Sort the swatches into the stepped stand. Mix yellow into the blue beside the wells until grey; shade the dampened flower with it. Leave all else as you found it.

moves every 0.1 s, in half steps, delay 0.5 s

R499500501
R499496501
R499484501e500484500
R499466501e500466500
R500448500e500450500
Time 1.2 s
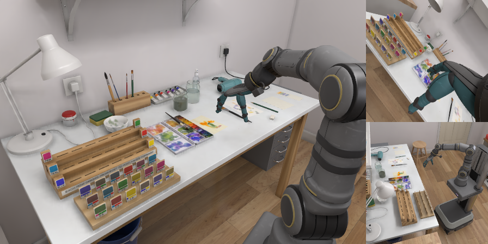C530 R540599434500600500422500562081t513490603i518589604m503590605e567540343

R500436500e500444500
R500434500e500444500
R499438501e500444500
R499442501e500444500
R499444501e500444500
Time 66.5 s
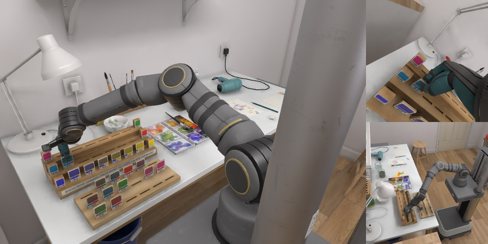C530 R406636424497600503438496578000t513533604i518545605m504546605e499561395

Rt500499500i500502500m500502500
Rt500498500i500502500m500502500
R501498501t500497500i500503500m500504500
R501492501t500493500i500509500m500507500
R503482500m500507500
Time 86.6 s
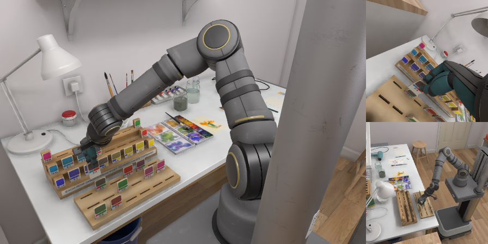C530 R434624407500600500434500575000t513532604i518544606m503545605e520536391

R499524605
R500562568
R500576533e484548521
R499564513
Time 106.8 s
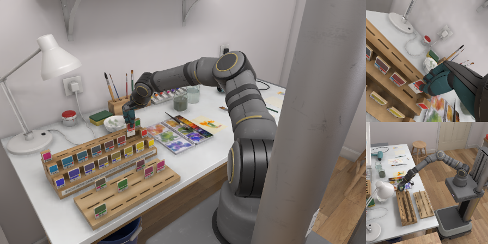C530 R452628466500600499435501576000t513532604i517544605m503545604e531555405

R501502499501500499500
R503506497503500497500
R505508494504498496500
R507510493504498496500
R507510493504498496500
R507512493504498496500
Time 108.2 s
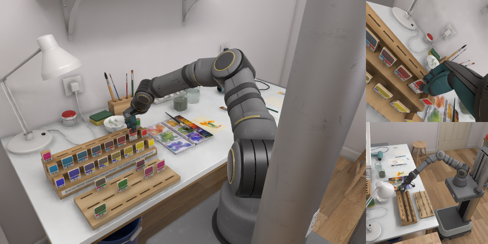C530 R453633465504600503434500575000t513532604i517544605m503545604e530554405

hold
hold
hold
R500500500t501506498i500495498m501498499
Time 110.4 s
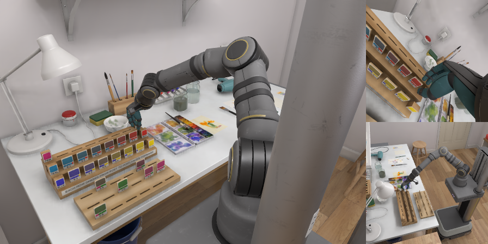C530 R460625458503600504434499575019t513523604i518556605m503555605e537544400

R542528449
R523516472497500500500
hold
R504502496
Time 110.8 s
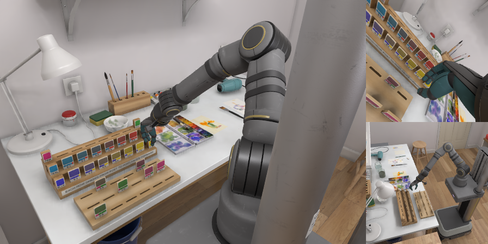C530 R474633442501600503434499575020t513523604i518556605m504556605e545536393

hold
hold
hold
hold
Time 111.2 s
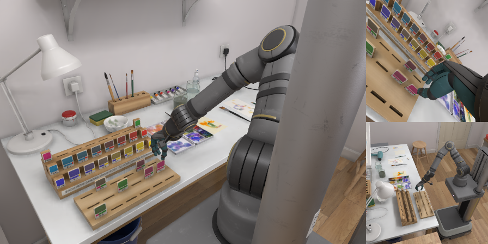C530 R482638432500600501434499575020t513523604i518556605m504556605e554538392

R499518501t500505500i500495500m500496500
R497534503
R496540502i500495500m500495500
R497534503t500504500i500495500m500495500
R500522500t500504500i500495500m500495500
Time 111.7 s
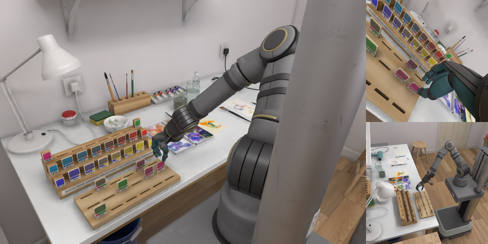C530 R483638431500600500434500576020t513523604i518556605m504556605e555538392

R500512500t500504500i500494500m500495500
Rt500504500i500494500m500495500
Rt500504500m500495500
Rt500502500i500497499m499500500
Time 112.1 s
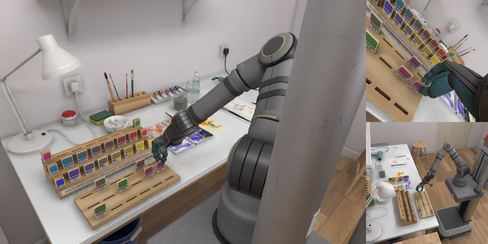C530 R482643431500600500434500575010t513528604i518551605m504551605e556542395

R500498500t500506498i500495498m500500499
R500484500t501511496i499494497m500498498
R500464500t501513495i499494497
R500434500i499495497
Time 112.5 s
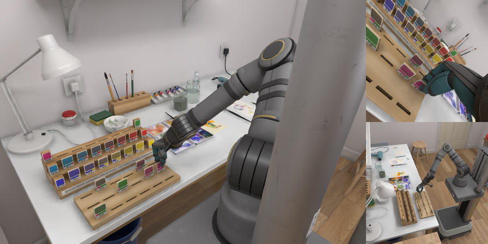C530 R482645431500600500434500576002t513531605i518545606m504545606e556545396

R497410500t501511495i500495497
R480396501499500499500t502511496
R455394502
R417418502500500500500
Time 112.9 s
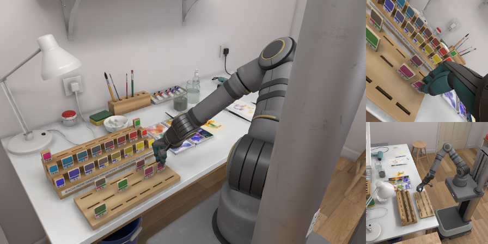C530 R482644431500600500434500576000t513531605i518543606m504545605e556544396

R387448505
R369476504
R363488505e442548561
R359492503
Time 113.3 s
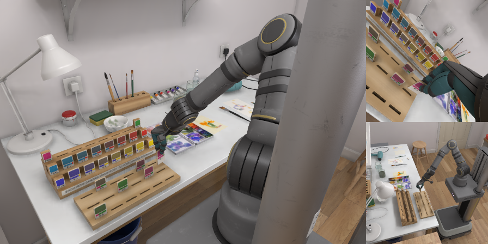C530 R481630431501600500435501576000t512531604i518542605m504545605e551531387

R359494503t503512496i499497498
R359496503
R360496505
R360496505
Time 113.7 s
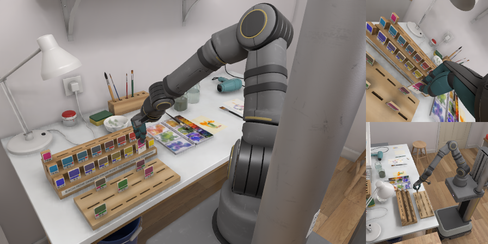C530 R463621432501600500434500576000t512531604i518542605m504545605e539526384

R360496505
R360496505e395580505
R363496505e393586492
R370500506
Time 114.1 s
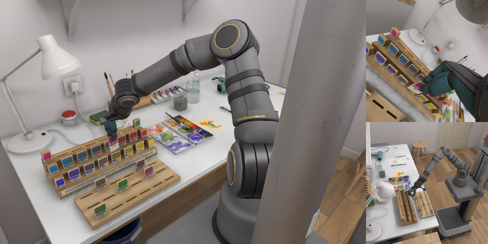C530 R440620432501600500434501576000t512531604i517542605m504545605e527535393

R384508505
R418520504
R453528503
R480524504
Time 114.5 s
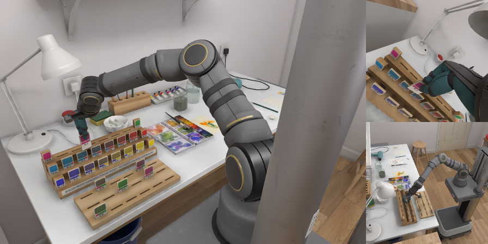C530 R417620433501600499434501575000t512531604i517542605m504545605e510547396

hold
hold
hold
hold
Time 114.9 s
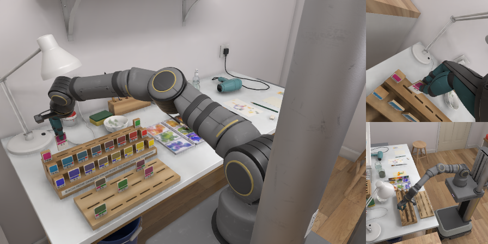C530 R399621433501600499434501575000t512531604i517542605m504545605e493561391

hold
Rt504512496i500497498
hold
hold
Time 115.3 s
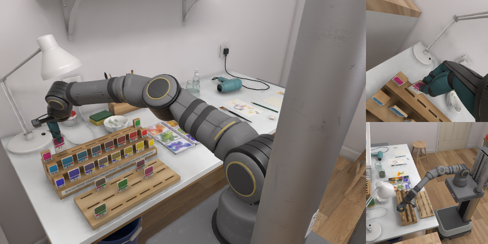C530 R397624433501600500435500576000t512531604i517542605m504545605e490565390

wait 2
R504502498501508501500
R506504497503518503500
R507508495504524504500
R507508495503526503500
R506510497503518503500
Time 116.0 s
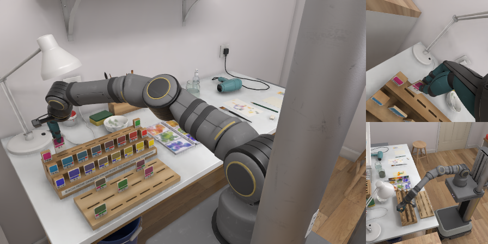C530 R397624433500600500435500576000t512531604i517542605m504545605e490565390

R504512498
R503514500
R503514500
R503514500
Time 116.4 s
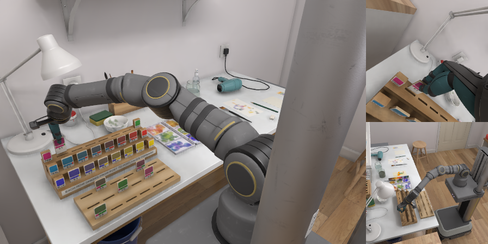C530 R398625433499600502442498581000t512531604i517542605m504545605e490564389

R501514501
R501512501
R500508500
hold
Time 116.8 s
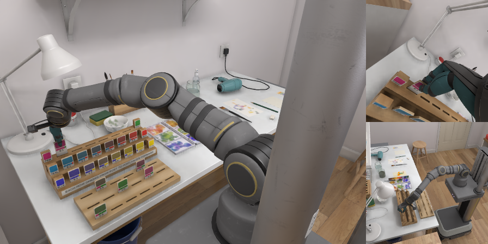C530 R398627433498600503447497585000t512531604i517542605m504545605e489563388

hold
Rt504512496i500497498m500497498
hold
Rt504511496i500501500
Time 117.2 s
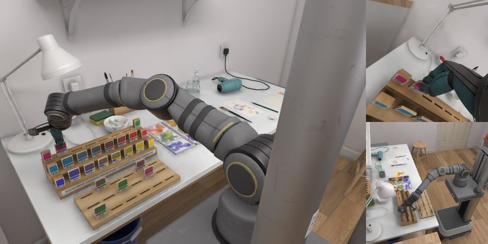C530 R399629433498600503447497585000t513531604i517542605m504545605e489564388

R501500501t501505499i500499500m500499500
Rt499500500i499500500m500500501
R501502501t500499500i500501500m500501500
Rt500498500m500502500
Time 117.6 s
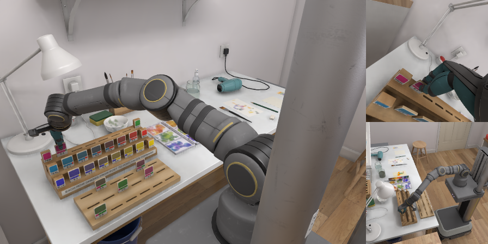C530 R398630432498600503447497585000t513531604i518542605m504545604e489565388

Rt501498500i500503501m500503500
Rt501497500i500508502m500504500
R501494501t501491499i500517500m500508500
R501488501t500494500i500508499
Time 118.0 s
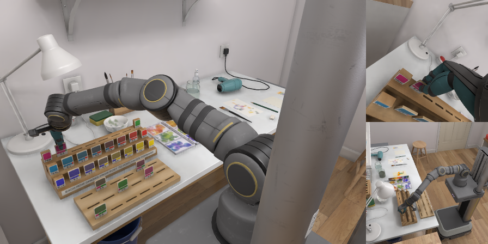C530 R398630432498600503447497585002t512530605i517543606m503546605e489565388

R503464500t500498500i500507499
R503436500i500503499
R527424497m500501500e536448514
R561434493497496500500
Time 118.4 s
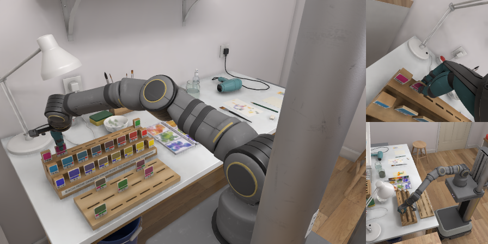C530 R398630433498600503447497585009t513526605i517547607m503549605e489565388

R596466490499494499500
R618500486499492499500
R629526483497494497500
R635540483497494497500e595432509
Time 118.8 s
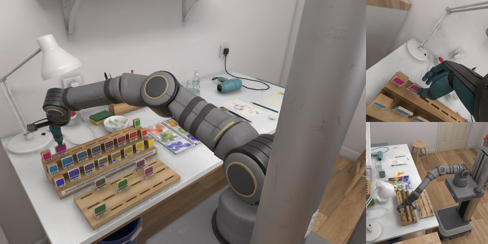C530 R399624432498600503447497585020t513523605i517555605m503555605e489563388

R635544483497492497500e589440500
R635546483497492497500e585448493
R634546481496492499500e577452487
R634546481496492499500e573458483
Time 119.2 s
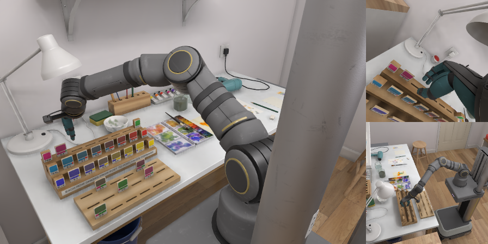C530 R413619431498600503444497583020t513523605i517556605m503556605e502550393

R634546481496492499500e570464483
R634546481497492497500e570472486
R628544482497494497500e572482490
R620540482497494497500e573492497
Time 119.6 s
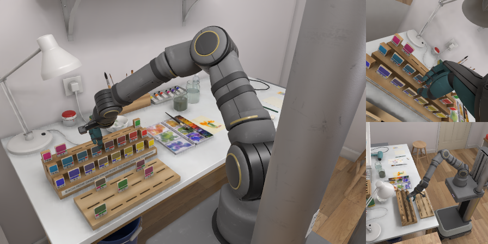C530 R435625428499600502441498580020t513523605i517556605m503556605e517539393

R597532486497494497500
R572524490
R544516494
hold
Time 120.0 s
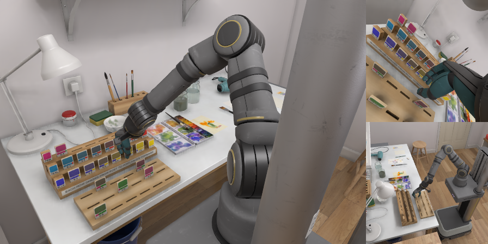C530 R456633425499600501437499578020t513523605i517556605m503556605e529533390

hold
hold
hold
hold
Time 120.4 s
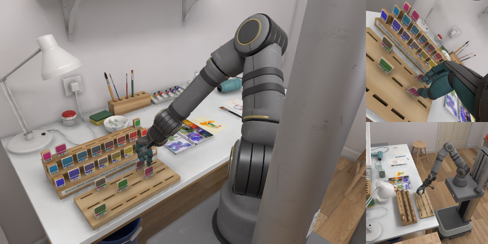C530 R472638423500600500435500576020t513523605i517556605m503556605e540532390

hold
R499516501t500505500i500497500m500497500
R496532502501498501500t500506500i500496500m500495500
R496540502i500496500
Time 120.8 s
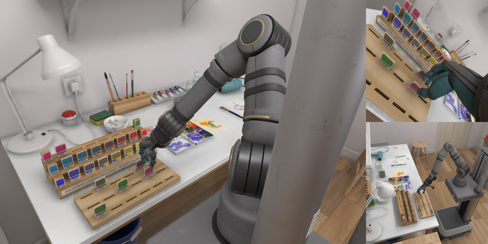C530 R473639423500600500435500576020t513523605i517556605m503556605e542532390

R497534503t500505500i500495500m500495500
R499522501500500500500t500505500i500495500m500495500
Rt500505500i500495500m500495500
Rt500505500i500495500m500495500
Rt500505500i500495500m500495500
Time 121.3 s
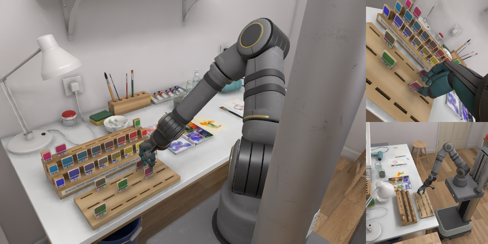C530 R473642423500600500434500575013t513527605i517553605m503552605e542534392

Rt500500499m500501500
R501498501t500506498i500498499m500499499
R501484501t501511496i500496498m500497498
R500462503t501514495i500494497m500496498
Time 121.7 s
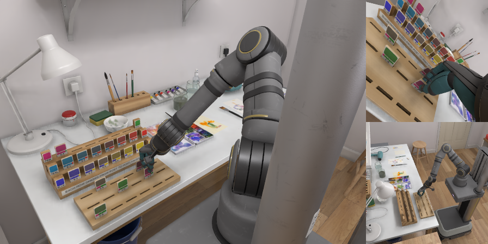C530 R473645423500600500434500575002t513532605i517548605m503547605e543539396

R496430502t501512496
R489408503i499493497m501495498e464414412
R459406512e437420412
R423416522e419448434
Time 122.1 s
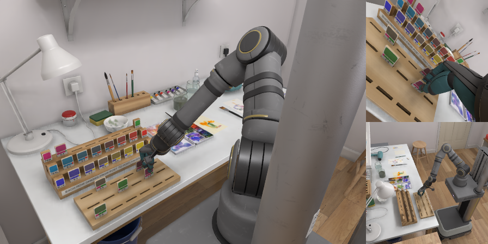C530 R473645423500600500434500575001t513532605i517546606m503546606e543539396

R388436533e423488481
R369456537e434524521
R363472537e443548551
R363478537e443562559
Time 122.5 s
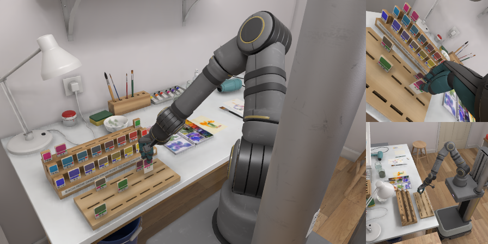C530 R472634423500600500434500575000t513534605i517546605m503546605e541530389

R362480539
R362482539
R362482541
R363484540
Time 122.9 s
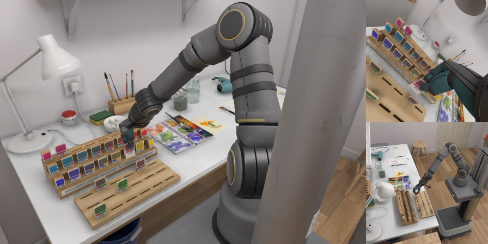C530 R455624429500600500434500575000t513534605i517546605m504546605e529526382

R370492538
R385506533
R420522525
R457532515
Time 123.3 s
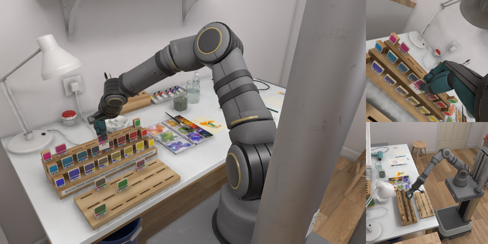C530 R432621435500600500434500575000t513534605i517546605m504546605e518536392

R485528508
hold
R500506503
hold
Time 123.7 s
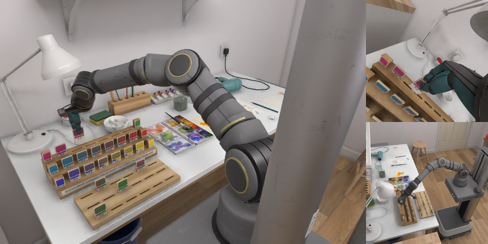C530 R411619440500600499434501575000t513534605i517546605m504546605e503552394

hold
hold
hold
hold
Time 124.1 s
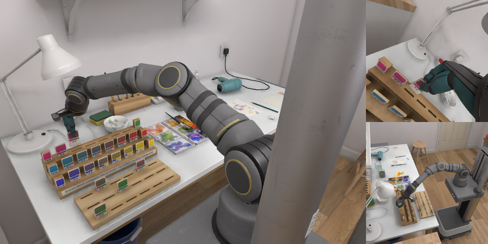C530 R407623441500600500434500575000t513534605i517546605m504546605e497559394

hold
R504502498503498500500
R505504494503496500500
R507508493506494500500
R508508491504492498500
R507510493504492498500e510498507
R505512494
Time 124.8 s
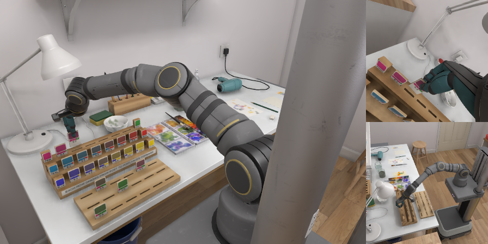C530 R407624442500600500434500575000t513534605i517546605m504546605e497559394

R503514497
R503514500
R501514501
R501514501
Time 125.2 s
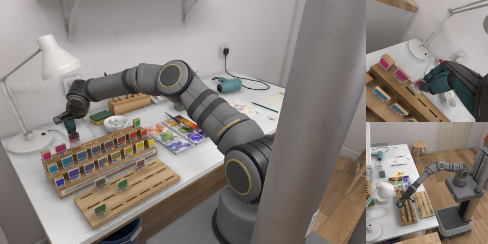C530 R408625441500600502432498573000t513534605i517546605m504546605e498557394

R500514500
R500512500
hold
hold
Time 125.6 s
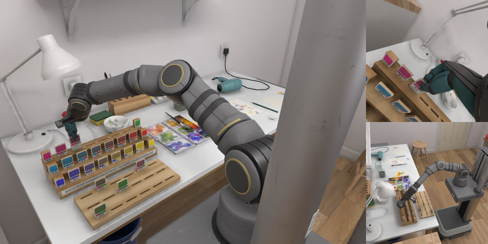C530 R408627440501600503430498572000t513534605i517546605m504546605e499558395

hold
Rt501511496
Rt500505498i500497499m500498499
R501500501t500499500i500501500m500501500
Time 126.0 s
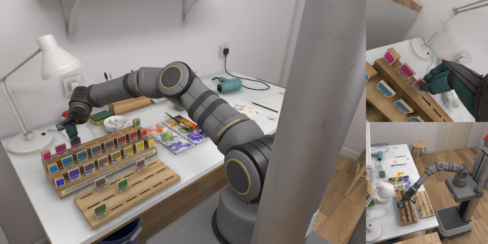C530 R408629440501600503430498572000t513534605i517546605m504546605e498559395

R501502501
Rt500499500i500502500m500502500
Rt500498500i500502500m500502500
R501498499t500497500i500503500m500503500
R501492499t500491500i500508500m500508500
R503482500i500506500
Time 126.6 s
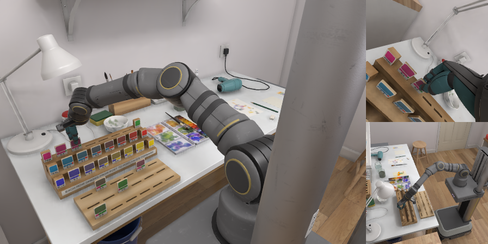C530 R408630440501600503430498572002t513532605i517547605m504547606e498559395

R503452500
R510426501i501501500
R542428495500502500500
R582456491
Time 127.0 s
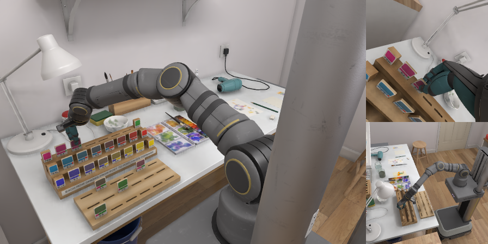C530 R408630440501600503430498572007t513530605i517550605m504549606e498559395

R614496485499504501500e588420502
R629530483497504500500
R636550481496504499500
R638558480496504499500
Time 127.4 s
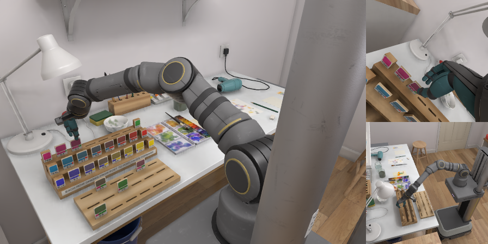C530 R409622440501600503430498572020t513523605i518555605m504556606e499556394

R639560481496504499500
R638560480496504499500e553458481
R632558480494504500500e556472492
R622554482
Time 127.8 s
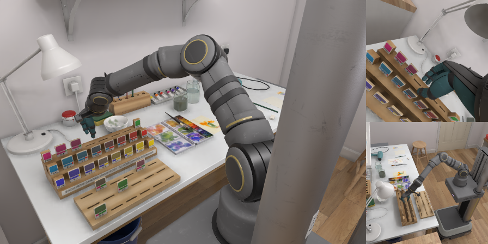C530 R426621438500600504432497573020t513523605i518555605m504556606e511544394

R598544484
R567530489497502500500
R538516494
hold
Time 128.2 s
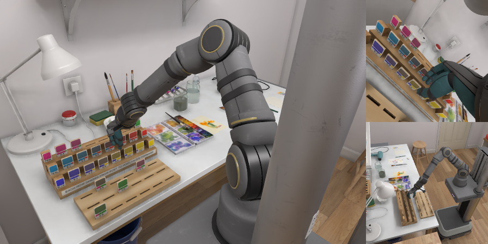C530 R448631435500600502433498574020t513523605i518555605m504556606e521535391

hold
hold
R500500500
hold
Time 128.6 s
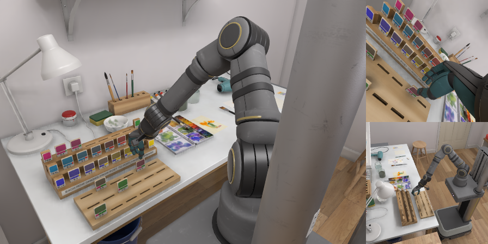C530 R464638432499600501434499575020t513523605i518555605m504556606e531533392

hold
R499518501t500504500i500497500m500496500
R497534503t500506500i500495500m500494500
R499542504499500499500t500506500i500495500m500494500
R500536503t500506500i500494500m500494500
R500522500t500506500i500494500m500494500
Rt500506500i500494500m500494500
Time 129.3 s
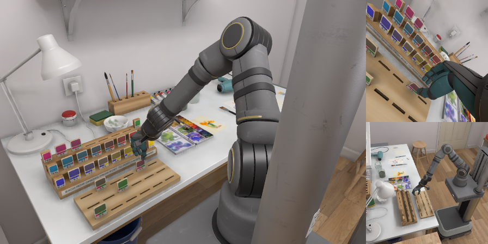C530 R465638432500600500435500576020t513523605i518555605m504556606e533534392

Rt500506499i500494499m500494499
Rt500504498i499497498m500498498
Rt501509497i499496498m500498498
R500498500t501513495i499495497m500497498
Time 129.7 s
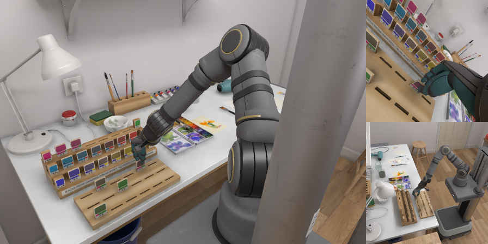C530 R465644433500600500434500576008t513529605i518550606m504549606e533538396

R499484501
R499464501i500493498m500495498
R501436501
R497412503
